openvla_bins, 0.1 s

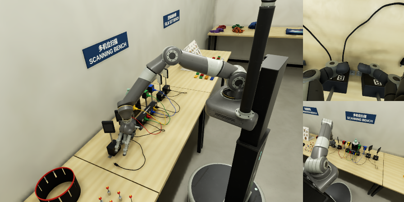R -141 260 1284, 5 80 59, -42 56 -72, 18, tips 0 -22 158, 30 125 157, 0 19 160, -30 125 156. Base. Camera 956, -8 -85 -52

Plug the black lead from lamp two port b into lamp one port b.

125 137 114 126 130 133 30 128 128 128 128 128 128 128 128 128 128 128 128 128 128 128
